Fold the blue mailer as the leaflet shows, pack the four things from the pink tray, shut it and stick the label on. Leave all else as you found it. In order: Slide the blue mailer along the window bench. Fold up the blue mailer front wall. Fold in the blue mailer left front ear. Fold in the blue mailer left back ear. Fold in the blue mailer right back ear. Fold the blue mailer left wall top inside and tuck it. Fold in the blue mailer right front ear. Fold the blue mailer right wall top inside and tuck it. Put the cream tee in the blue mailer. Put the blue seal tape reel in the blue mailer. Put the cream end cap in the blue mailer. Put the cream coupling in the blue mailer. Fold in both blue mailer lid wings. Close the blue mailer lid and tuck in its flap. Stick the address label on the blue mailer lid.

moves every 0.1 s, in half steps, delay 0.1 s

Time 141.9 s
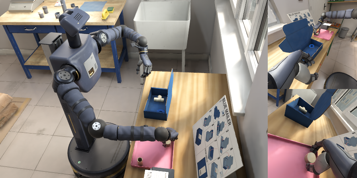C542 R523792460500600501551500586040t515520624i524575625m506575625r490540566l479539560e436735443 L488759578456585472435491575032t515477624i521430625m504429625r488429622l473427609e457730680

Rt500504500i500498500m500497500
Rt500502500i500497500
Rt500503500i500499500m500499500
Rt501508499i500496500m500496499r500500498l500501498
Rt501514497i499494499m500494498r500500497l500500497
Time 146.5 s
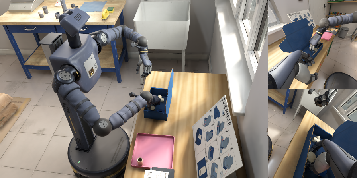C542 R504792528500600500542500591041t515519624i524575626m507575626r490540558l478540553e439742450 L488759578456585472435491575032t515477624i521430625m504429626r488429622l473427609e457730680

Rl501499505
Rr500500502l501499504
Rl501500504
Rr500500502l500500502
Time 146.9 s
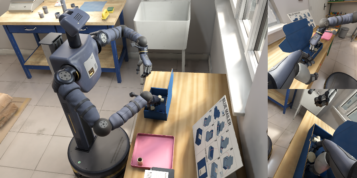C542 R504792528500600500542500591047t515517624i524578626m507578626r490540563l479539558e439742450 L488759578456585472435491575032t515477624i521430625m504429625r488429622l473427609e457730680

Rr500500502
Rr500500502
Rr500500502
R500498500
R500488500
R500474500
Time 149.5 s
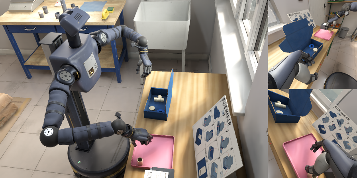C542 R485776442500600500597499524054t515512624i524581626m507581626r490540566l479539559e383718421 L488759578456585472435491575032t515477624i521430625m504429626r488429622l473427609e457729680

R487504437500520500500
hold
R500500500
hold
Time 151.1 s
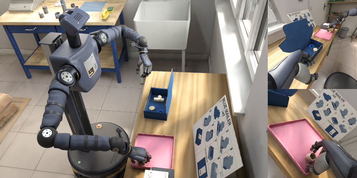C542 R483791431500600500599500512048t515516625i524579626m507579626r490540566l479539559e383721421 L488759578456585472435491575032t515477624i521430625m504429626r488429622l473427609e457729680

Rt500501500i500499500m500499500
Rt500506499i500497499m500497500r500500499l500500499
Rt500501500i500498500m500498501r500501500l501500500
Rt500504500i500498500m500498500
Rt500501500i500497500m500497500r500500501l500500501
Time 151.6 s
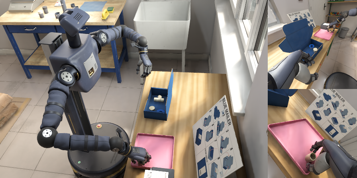C542 R483791431500600500599500512042t515519624i524576625m507576625r490541566l479539559e383721421 L488759578456585472435491575032t515477624i521430625m504429626r488429622l473427609e457729680

Rt500504500i500498500r500500499l500501500
Rt500502500i500497500m500497500r500499500l500501500
Rt500502500i500499500m500499500
Rt500507499i500496500m500496499r500500498l500500499
Rt500501500i500499500m500499500r500501500l500499500
Rt500505499i500497499m500497499r500501499l500500499
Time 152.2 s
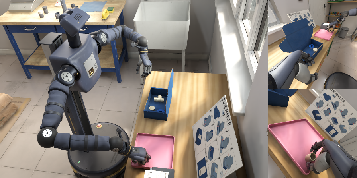C542 R483791431500600500599500512032t515525624i524572625m506571625r490540565l479540559e383721421 L488759578456585472435491575032t515477624i521430625m504429626r488429622l473427609e457729680

Rt500499500i500499500m500501500r500500501l500500501
Rt500504500i500498500m500498500r500500499l501500500
Rt500499501m500498501r500500501l500500501
Rt500502500m500499500
Rt500507498i499496499m500496499r500500498l500500498
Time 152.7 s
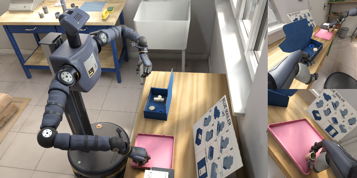C542 R483791431500600500599500512028t515526624i524569625m506569625r490541566l478539560e383721421 L488759578456585472435491575032t515477624i521430625m504429626r488429622l473427609e457729680

Rt500501500i500497500m500497500r500499500l501500500
Rt500501500i500500501m500499500
Rt501506499i500498500m500498499r500500499l500500499
Rt501513497i499496499m500496499r500500497l500500497
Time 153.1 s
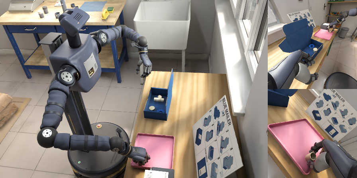C542 R483791431500600500599500512024t515529624i524568625m506568625r490540565l479539559e383721421 L488759578456585472435491575032t515477624i521430625m504429626r488429622l473427609e457729680

Rt501511497m500495499
R500498500t501512497i499494498m499493498r500500497l501501497
Ri500493498r500500497
Rl500501498
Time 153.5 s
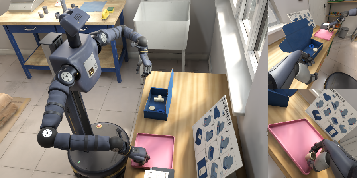C542 R483791431500600500599500512022t516531624i523567625m506567625r490540561l479540555e383721421 L488759578456585472435491575032t515477624i521430625m504429626r488429622l473427609e457729680

Rm500494498r500500497l500500498
hold
Rr500501498l500501498
hold
hold
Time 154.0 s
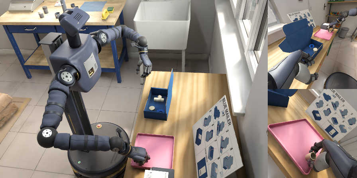C542 R483791431500600500599500512022t516531624i524567625m506567625r491540558l479541552e383721421 L488759578456585472435491575032t515477624i521430625m504429625r488429622l473427609e457729680

R500490500t500512497r499501499l500501499
R500476500
R501462504
R502452511500502500500i499495499r500501499l500500499
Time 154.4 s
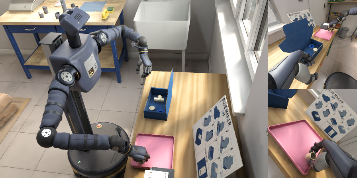C542 R483786431500600500599500512022t515531624i524567625m506567625r490541557l478542552e382720421 L488759578456585472435491575032t515477624i521430625m504429626r488429622l473427609e457729680

R509454532500504500500
R518462557501506502500
R527470585501508502500e536508500
R532476604500510500500
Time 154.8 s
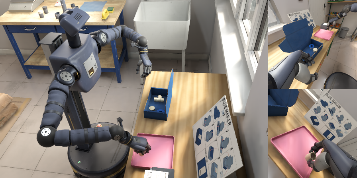C542 R487778442500600501600500508022t515531624i524567625m506567625r490542556l478542551e386720421 L488759578456585472435491575032t515477624i521430625m504429626r488429622l473427609e457729680

R533480612500510500500
R534482614500512500500
R535480613500512500500
R536480615500512500500
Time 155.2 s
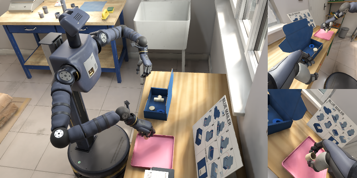C542 R495773467500600500600500499022t515531624i524567625m506567625r490542556l478542551e402727424 L488759578456585472435491575032t515477624i521430625m504429626r488429622l473427609e457730680

R535482616500512500500e602530539
R532484615500512500500e602526546
R532486615500512500500e605524558
R532490615500510500500
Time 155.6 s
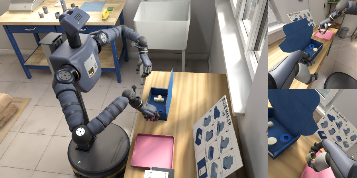C542 R502770492500600500600500490022t515531624i524567625m506567625r490542556l478542551e424733434 L488759578456585472435491575032t515477624i521430625m504429626r488429622l473427609e457730680

R532492615500510500500
R530494616500512500500
R528498616500512500500e587510594
R528502613500510500500e577504596
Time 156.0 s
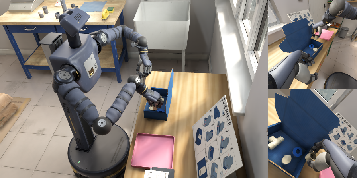C542 R509769518500600500598500481022t515531624i524567625m506567625r490542556l478542551e445737453 L488759578456585472435491575032t515477624i521430625m504429626r488429622l473427609e457730680

R524508599499510498500
R519520581499508498500
R513536553500504500500
R507548529502502499500
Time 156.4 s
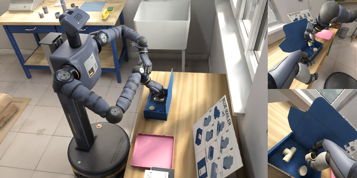C542 R514773535500600500597500476022t515531624i524567625m506567625r490542556l478542551e454739470 L488759578456585472435491575032t515477624i521430625m504429626r488429622l473427609e457730680

R502560511502502499500
R499562503
R500556500e488518500
R500546500
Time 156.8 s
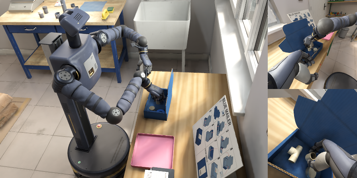C542 R514786537500600500597500475022t515531624i524567625m506567625r490542556l478542551e452745471 L488759578456585472435491575032t515477624i521430625m504429626r488429622l473427609e457729680

R499532498
R499520498t501509497i499496499m500495498r500501500
Rt500503500i500499500m500498500
R500502500t500499500i500501500m500501500r500499500
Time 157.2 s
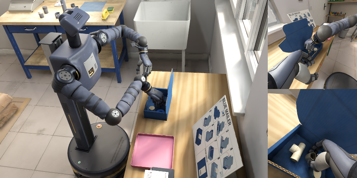C542 R514791537500600500597500475022t515530624i524567625m506567625r490543556l478542551e451747472 L488759578456585472435491575032t515477624i521430625m504429626r488429622l473427609e457729680

Rt500498500i500502500m500502500r500499500
hold
hold
Rt500497500i500503500m500503500
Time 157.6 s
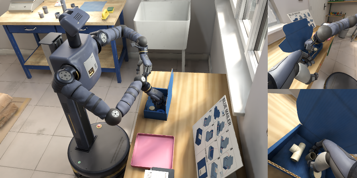C542 R514791537500600500597500475026t515528624i524569625m506569625r490542556l478542551e451747472 L488759578456585472435491575032t515477624i521430625m504429626r488429622l473427609e457729680

Rt500495500i500501500r500500501l500499501
Ri500501500m500501500r500498503
Rt500497500r500499506l501498505
Rt500496500i500503500m500503500r500499504l501499503
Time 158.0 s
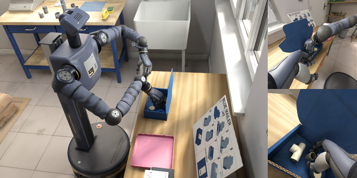C542 R514791537500600500597500475033t515523624i524571625m506571625r490540559l478541553e451747472 L488759578456585472435491575032t515477624i521430625m504429625r488429622l473427609e457729680

Rt500496500r500500503l501499506
Ri500503500r500500502
Rr500500502l500499504
Rr500500502
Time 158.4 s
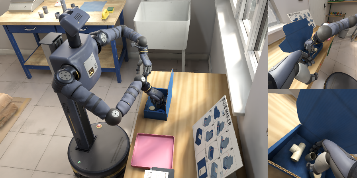C542 R514791537500600500597500475040t515520624i524574625m506574625r490540564l478539559e451747472 L488759578456585472435491575032t515477624i521430625m504429626r488429622l473427609e457729680

Rr500500502
Rr500500502
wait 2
R500490500
R500480500
R500464500
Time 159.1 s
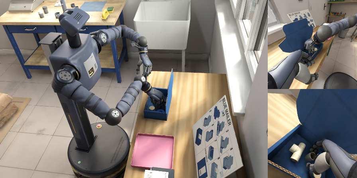C542 R514789537500600500597500475040t515520624i524574625m506574625r490540566l478539560e451746471 L488759578456585472435491575032t515477624i521430625m504429626r488429622l473427609e457729680

R497450499499498498500
R487440499498494494500
R476434496498488489500e503472472
R468428495496482483500
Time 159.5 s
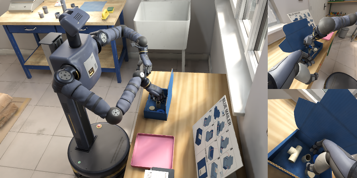C542 R513778537503600500598497478040t515520624i524574625m506574625r490540566l478539560e452742468 L488759578456585472435491575032t515477624i521430625m504429626r488429622l473427609e457729680

R465432494497482481500
R477458498500488488500
R493486500
hold
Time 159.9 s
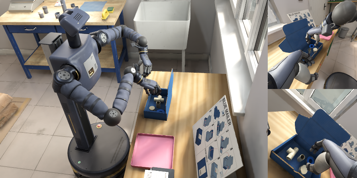C542 R507767536514599499598486489040t515520624i524574625m506574625r490540566l478539560e451739463 L488759578456585472435491575032t515477624i521430625m504429626r488429622l473427609e457730680

hold
R500500500
Rt500496501i500505502m500502501r500500501
Rt500487502i499514502m500510502r500498512l501499504
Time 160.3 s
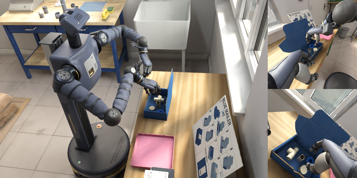C542 R507767536514599499598486489040t515519624i524575625m506574625r490540566l478539560e451739463 L488759578456585472435491575032t515477624i521430625m504429626r488429622l473427609e457730680

Rt500477500i498524500m499521501r498512541l501501526
Rt501475498i498523497m498522500r497546553l497524546
Rt501481497i498514498m498521498r496564539l492560538
Rt500490498i499508498r499552513l492561515
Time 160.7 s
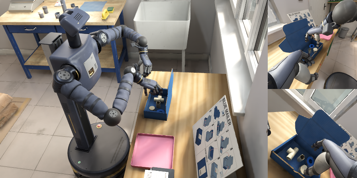C542 R508767536514599499598486489090t515494624i522601625m505597627r488567618l477550600e451739463 L488759578456585472435491575032t515477624i521430625m504429626r488429622l473427609e457730680

Rr501522500l497535497
Rm500502500r501509498l500514493
hold
hold
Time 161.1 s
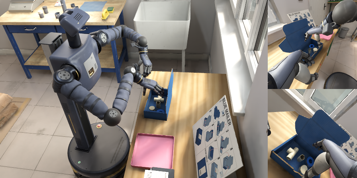C542 R508767536514599499598486489096t515488623i521604625m504606625r488605622l472602604e451739463 L488759578456585472435491575032t515477624i521430625m504429626r488429622l473427609e457730680

Rl500502499
B499500500
B491500500
Rl500499501 B476500500
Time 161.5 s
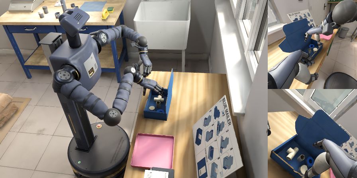C542 R507767536514599499598486489096t515488623i521604625m504606625r488606621l472605602e450739464 L488759578456585472435491575032t515477624i521430625m504429626r488429622l473427609e456730680

B461500500
R488492503499500498500 B452500500
B452500500
Rl500501500 B460500500
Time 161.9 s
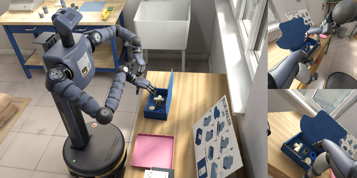C542 R490766542514599499598486489096t515488623i521604625m504606625r488606621l472604602e432738470 L471759583456585472435491575032t515477624i521430625m504429625r488429622l473427609e438730686

B474500500
hold
hold
hold
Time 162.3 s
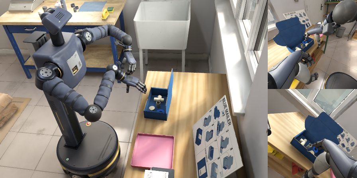C542 R481766544514599499598486489096t515488623i521604625m504606625r488606621l472603603e426738472 L462759586456586472435491575032t515477624i521430625m504429626r488429622l473427609e432729688

hold
hold
hold
hold
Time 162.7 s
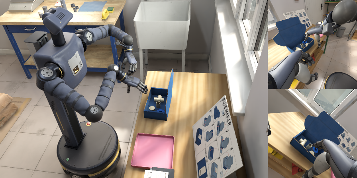C542 R482766544514599499598486489096t515488623i521604625m504606625r488606621l472603603e426738472 L462759586456585472435491575032t515477624i521430625m504429626r488429622l473427609e432730688

R502502499
hold
hold
R501484490504494495500t500501501i500501500m500498500r500499500l500501500 L512498500
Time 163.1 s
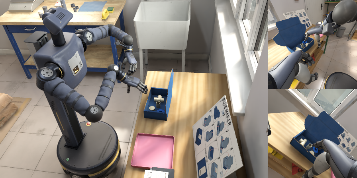C542 R482767544514599499598486489096t515488623i521604625m504606625r488606621l472603603e426738472 L463759586456585472435491575032t515477624i521430625m504429625r488429622l473427609e432730688

R503472479507488488500t500503501i500499500m500496500r500497500l500499501 L527496497498498501500
R505464471509484485500 L533496495
R505462468511484483500t500505501i500496501m500497500r500496500l500498501 L533496495499498503500
R507462467512484482500t500505501i500496501m500499500l500498501 L534496497
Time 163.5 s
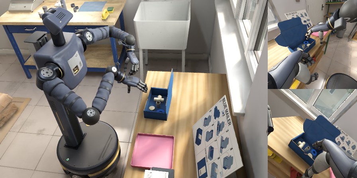C542 R483760540522597506597478497096t515491624i521603625m504603625r488603621l472601604e420737462 L468758585456585471434491575032t515477624i521430625m504429625r488429622l473427609e435733685

R511464469511484481500t500509502i500494501m500498500r500495500l500498501 L537496498498498501500
R518472472512486478500t500501500i500499500m500499500 L543494496497498502500
R524480475512490478500t500504500i500499500m500498500r500495500l500498501 L547494496497496502500
R528490481510494479500t500499499i500499499m500497500 L552496495498494501500
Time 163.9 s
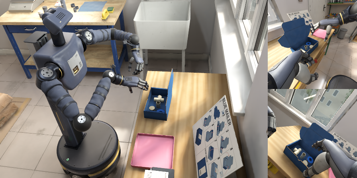C542 R487753534536592517593463505088t515497625i521598626m504601625r488598621l473597606e411737452 L477757584454583469433491574032t515477624i521430625m504429626r488429622l473427609e439737680

R533496488510500479500t500502499i500497499m500495500r500495500l500497501 L553496494497494499500
R536504496510506479500t500503500i500496500m500495500e489524505 L555494493494492499500
R538506504509510480500t500504500i500494500m500495500r500495500l500498501 L555494493494490499500
R539508513508514483500t500505500m500495500l500498501 L555494493494490499500
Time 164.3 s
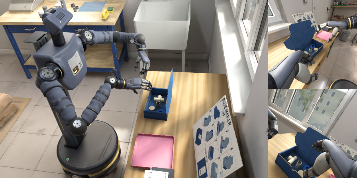C542 R495753532550584522586449501080t515500625i521594625m504596625r488593621l473594607e408742453 L489756583456582464429493570032t515477624i521430625m504429626r488429622l473427609e444740674

R538506518508516483500i500495500m500495500r500495500l500495502 L555494493493488497500
R535502525505520485500t500504500i500496500m500495500l500497501 L555494493494486494500
R533494529504522488500t500504500i500495500m500495500r500495500l500495501 L552492492493484493500
R531484533503524491500t500504500i500496500m500495500 L553490494491482494500
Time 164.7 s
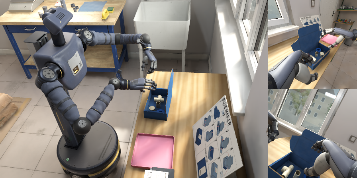C542 R503753536562577519579440487069t515505625i521587625m504589625r488587621l473590609e413750464 L501754580462582457423498564032t515477624i521430625m504429626r488429622l473427609e448742670

R526476533502526492500t500504500i500495500m500495500r500495500l500495500 L553490494490480495500
R522468531499524496500t500504500m500495500r500497500 L553490494491480494500
R520462527500522500500t500504500i500495500m500495500r500495500l500496500e545486559 L552490495491480494500
R519454521499520503500t500504500m500495500e547474553 L552488495491478494500
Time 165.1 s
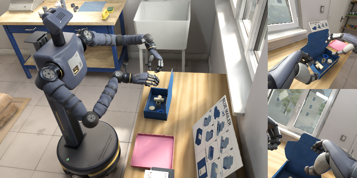C542 R509747542567574508573437473058t515510625i521582625m504583625r488582621l473584609e422751478 L513752579472579446415505552032t515477624i521430625m504429626r488429622l473427609e450744667

R517452515497518507500t500504500i500495500m500495500r500495500l500495500 L550488496491478494500
R519450504495514510500t500504500m500496500 L551488498491478497500
R523452495495508515500t500504500i500495500m500495500r500495500l500496500 L553488497492480498500
R525454484493504519500t500504500m500496500l500497500 L552490495494482499500
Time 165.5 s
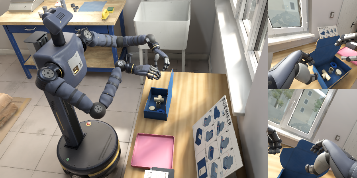C542 R513737544563578498573440465047t515515625i521577625m504577625r488577621l473579609e430744487 L525749578484576437408511537032t515477624i521430625m504429626r488429622l473427609e452745663

R527458473493502522500t500504500i500495500m500495500r500495500l500495500 L546494494497484502500
R533464462494498523500t500505500 L541498493498486504500
R537470454493494526500t500505500i500496500m500496500r500496500l500496500e518446488 L538502492500488507500
R538476452493492526500t500505500m500497500 L535504492501490509500
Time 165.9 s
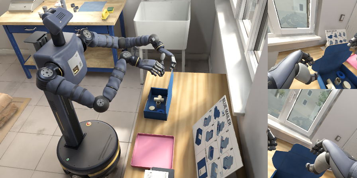C542 R520729538549587494582452468037t515520625i521571625m504572625r488571621l473574609e435733487 L535749576489574434404509526032t515477624i521430625m504429626r488429622l473427609e456745657

R537482450494492523500t500502500i500499500m500499500r500497500l500497500 L534504490501492509500
R533488455494492520500t500507499i500496500m500498500 L530506490502494511500
R528488463495494518500t500502500i500499500m500499500 L525506491504494509500
R515492479498496511500t500506499i500497500m500498500 L516506495
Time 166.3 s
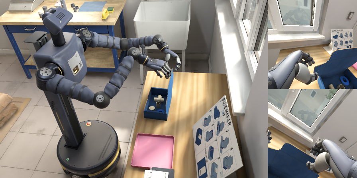C542 R527726527533594493591466475028t515526624i521568625m504569625r488568621l473571609e438724485 L542750574487574434402501521032t515477624i521430625m504429626r488429622l473427609e461743651

R503498493t500499500i501500500m499500500
Rt499500500m500499500
Rt500499500
R500502500t500501500i500498500m500498500r500498500l500498500 L499500498t500499500m500501500r500502500l500502500
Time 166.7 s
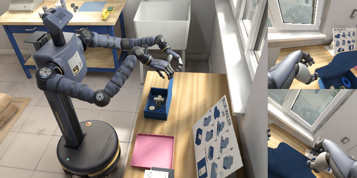C542 R528725526530595492592469477026t515527624i522567625m504568625r488568621l473570609e438724485 L544750574487574435402500520032t515477624i521430625m504429626r488429622l473427609e462742650

R506516498t500504500m500499500 L497512488t500495499i500502500m500502499
R511532498t500502500i499497500m500497500r500498500l500497500 L495524477t500497500i500503500m500504500r500503500l500503500
R512540497t500503499m500498499r500498500 L493530474t500495499i500502500m500501500
R511536495t501510497i499494498m500496499r500496500l500496500 L493528474t501489498i500505499m500503500r500504500l500504500
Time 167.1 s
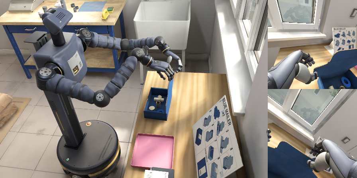C542 R529730525530595492592469477021t515529624i521565625m504565625r488566621l472568609e437727486 L543754571487574435402500520026t515473624i521432625m504432625r488432622l473430609e461745649

R508526497t500499500i500499500m500500501 L495518482t499500500i500501500m500501500
R504514499t500506499i500496499m500498500r500495500l500495500 L496510491t500493498i500505499m500503499r500505500l500505500
R502506499t499496502i501500501m500498500r500498500 Lt499502501i500501500m500503500r500503500l500503500
Rt500500502i500497501m500495500r500497500 Lt500500501i500503500m500504500r500502500l500503500
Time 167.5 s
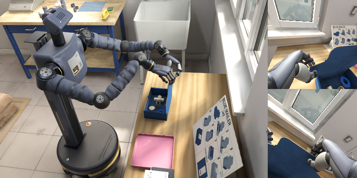C542 R531735525530595492592469477013t515534623i521561625m504563625r488561621l472563609e437729486 L542757567487575435402500520016t515467623i521436625m504435625r488437622l473435609e461746648

Rt500500502i500498501 Li500502501m500503501r500501500
Rt501506499i500497499m500499500 Lt500501500i500501500m499500500
Rt502519493i500490496m500495498 Lt501489497i500504499m500503499
Rt500503500i500497500m500497500r500498500l500497500 Lt500498500i500503500m500504500r500503500l500502500
